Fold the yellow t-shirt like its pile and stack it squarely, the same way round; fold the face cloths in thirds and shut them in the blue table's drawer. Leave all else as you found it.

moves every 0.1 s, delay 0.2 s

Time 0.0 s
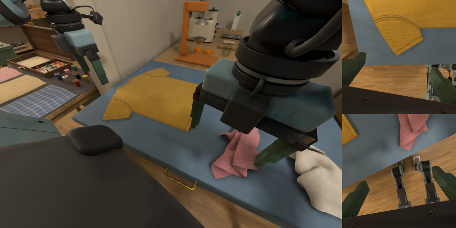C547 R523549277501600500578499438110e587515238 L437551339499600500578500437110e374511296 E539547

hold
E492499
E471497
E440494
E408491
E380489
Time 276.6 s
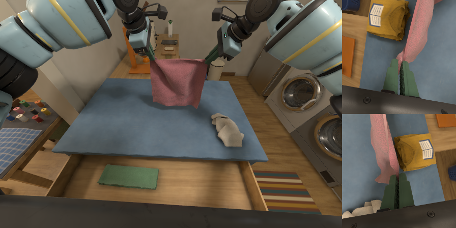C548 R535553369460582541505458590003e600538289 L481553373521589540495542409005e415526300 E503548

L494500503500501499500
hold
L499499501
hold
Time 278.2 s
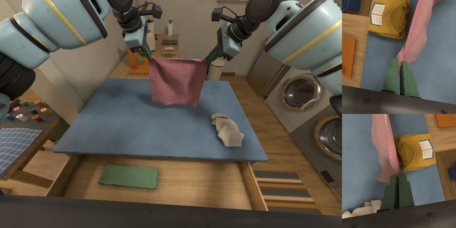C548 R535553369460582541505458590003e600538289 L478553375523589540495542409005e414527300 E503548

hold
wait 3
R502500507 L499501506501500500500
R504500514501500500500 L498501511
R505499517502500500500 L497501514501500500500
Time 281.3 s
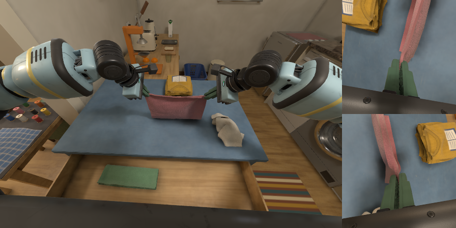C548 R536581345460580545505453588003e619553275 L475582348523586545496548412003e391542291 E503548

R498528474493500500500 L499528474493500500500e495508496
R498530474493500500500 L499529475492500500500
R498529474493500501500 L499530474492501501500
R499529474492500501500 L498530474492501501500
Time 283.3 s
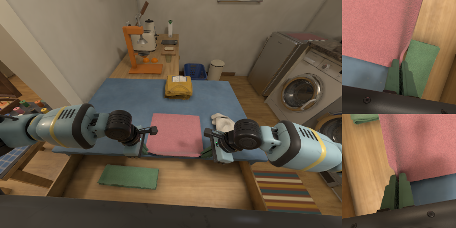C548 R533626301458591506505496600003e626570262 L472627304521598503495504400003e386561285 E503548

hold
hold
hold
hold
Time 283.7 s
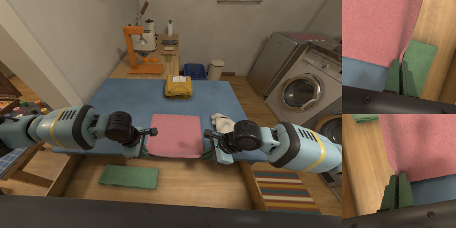C548 R533627300458591505505497600003e626570262 L472628303521598502495504400003e386562285 E503548

R500493503495500500500 L500493503495500500500
R500487506491500500500 L501487507491500501500
R500487508492500500500 L501487509492500501500
R501491509494500501500 L501491510494500500500
R501491510495500501500 L501492510495500500500
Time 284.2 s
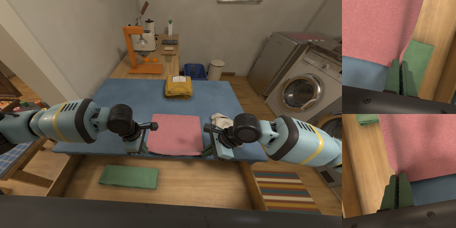C548 R533623302458591498505505600003e625569264 L473624305520598495495495400003e387560287 E503548

R501492510494500500500 L501492510495500500500
R500494511494500500500 L500493513495500500500
R500495513495500501500 L500495515494500500500
R501496514495500501500 L501496515494500500500
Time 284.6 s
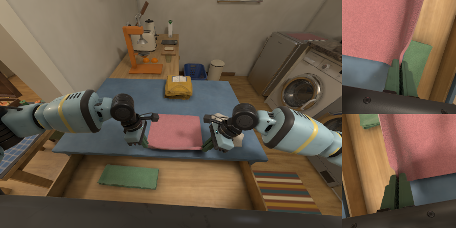C548 R534620306457590490505513599003e622568268 L473621310520597487495488401003e389558289 E503548

R501496514495500500500 L501496515495500500500
R501498514495500500500 L501497516495500501500
R500499515495500500500 L501499517495500501500e512497508
R501500516495500500500e489497511 L501500516495500500500e512497508
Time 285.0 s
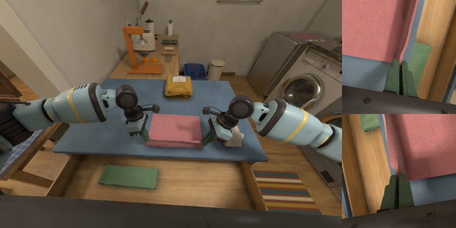C548 R534618312457589484505521598003e619567272 L473619317520596479495479402003e393558291 E503548

R501501515495500500500 L501500517495500500500
R501503514495500500500 L501502516495500500500
R501505514495500500500 L501505515495500500500
R501504514495501500500 L501505515495500501500
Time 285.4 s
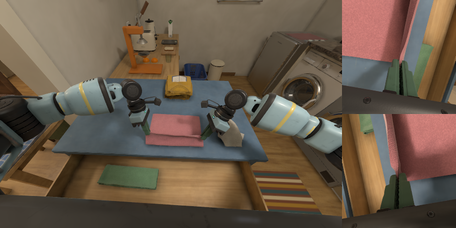C548 R534618319457587476505528596003e614567276 L474619324520594471495471404003e399557295 E503548

R501505513495501500500 L501505515495500501500
R501507512495500500500 L501506513495500500500
R500508510495500501500 L500508512496500500500
R500509510495500501500 L500508511496500500500
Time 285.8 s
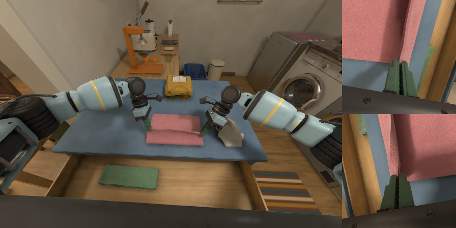C548 R535620325456585470505536593003e608568280 L474621330519591463495464407002e407559298 E503548

R501509509495500500500 L500508510495500501500
R500509507494500500500 L501510508495500501500
R500510505495500500500 L500511505495500500500
R501511503495500500500 L500511504495500500500
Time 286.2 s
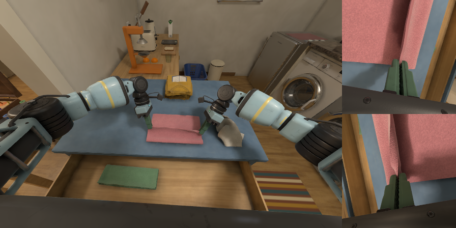C548 R535624329456582463505543590003e601570284 L474625335518588457495457410002e414561300 E503548

R501510502495500500500 L500509504495500500500
R500506501 L501506502
hold
hold
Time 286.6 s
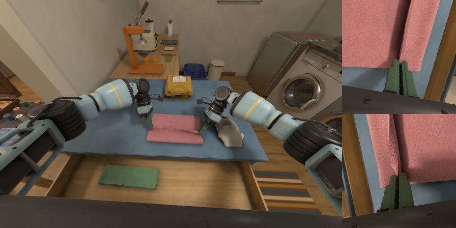C548 R535628331455579457505550587003e595572286 L474629337519585450495450413002e422564301 E503548

hold
hold
hold
R500500501501500500510 L500500501501500501510
R500500501502499499500 L500500501502500501511
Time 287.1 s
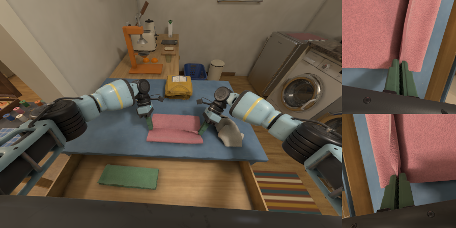C548 R535628331456579457505550587003e595572286 L474630337519585450495450413002e423565301 E503548

R500500501503499498500 L500499500503500500500
R500500501503499498507 L500500500503500500506
R500499501503500499500 L500500501503500501500
R500499501503499498500 L500500502503501501500
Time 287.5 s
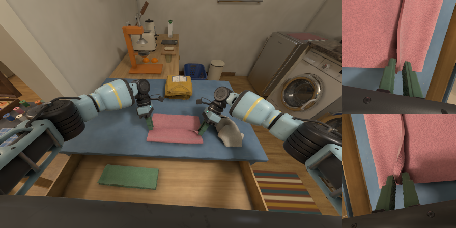C548 R535628331457581460505546588019e595572286 L474629337518587453496453412019e421564301 E503548

R501500505506498496500 L500499505506501501500
R500500510509498493500 L500499508510501502500
R500499511511498492500e501488504 L500499509512501503500e491490500
R500499511511497492503 L501499510511501503504
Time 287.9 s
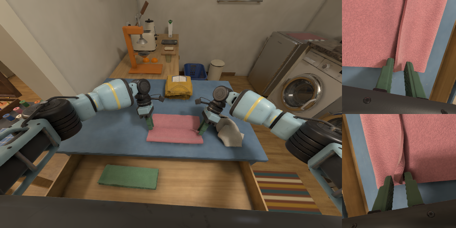C548 R535628333462586465505539592020e596570286 L474629339516590460496461408019e420563301 E503548

R502499511508498493500 L501500510509501502500
R501500511506498494500 L501500510507501502500
R501500512505498493500 L500500511506500503500
R500500512505499493503 L500500510505500503500
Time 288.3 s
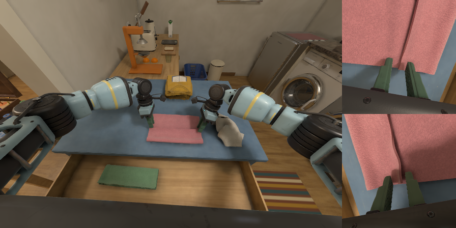C548 R535628337472593476505527596023e596566288 L475629342512596473495474404023e417560301 E503548

R500500511505499494500 L500500510505501503500
R501499512505499494503 L501499511505501503506
R501497515504499494500 L502496514504501503500
R501494519502499493504 L502494518503500503507
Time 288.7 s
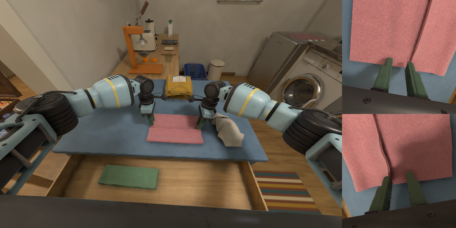C548 R535628342482597483505518598026e592564290 L475629347508598481495482402023e419559301 E503548

R500493520502499493500 L501493521503500503500
R500493520502499493500 L501494520503501503500
R501498516501499495500 L502499516
R500503513 L501503513501500501500
